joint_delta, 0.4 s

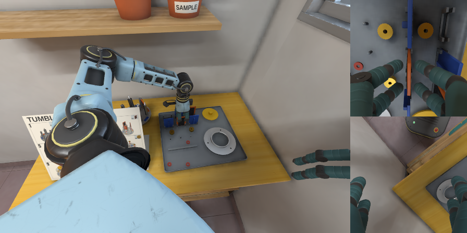R joints -46 147 64 111 -56 80 139, 402 -98 1161, 0 0 -100, -29 96 0, 112, tips 19 -66 131, 19 66 131, -19 66 131, -19 -66 131. L joints 93 73 -118 99 -94 65 85, 434 395 901, 0 0 -100, 52 85 0, 14, tips 19 15 131, 19 -15 132, -19 -15 131, -19 15 131. Torso joints 772. Base. Head 49 50. Camera 104 60 1468, 42 49 -77, 76 -65 0

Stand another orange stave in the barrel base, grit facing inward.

Ri500500500m500500500 L502501501501501503499486t500493500i500509499m500506500r500494500 E499500
